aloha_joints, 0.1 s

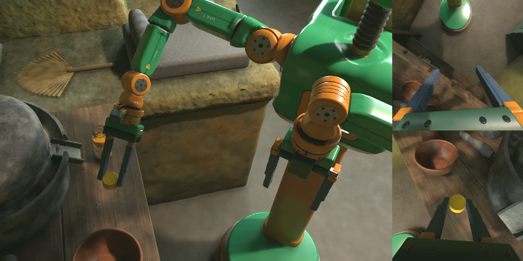R joints 33 100 -71 102 -52 9 -41, 382 -390 78, 68 13 -72, 18 -98 -1, 38. L joints 114 6 -83 81 -67 103 -101, 330 -5 267, 0 0 -100, 0 100 0, 80. Torso joints 773. Camera 779 18 881, -59 -29 -75, -50 87 5
[1.990, 0.111, -1.444, 1.414, -1.177, 1.794, -1.764, 1.00, 0.569, 1.752, -1.239, 1.774, -0.913, 0.166, -0.714, 0.47, 0.773]

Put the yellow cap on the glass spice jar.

[1.990, 0.112, -1.444, 1.413, -1.177, 1.794, -1.766, 1.00, 0.343, 1.976, -1.103, 1.911, -0.949, 0.014, -0.422, 0.36, 0.773]
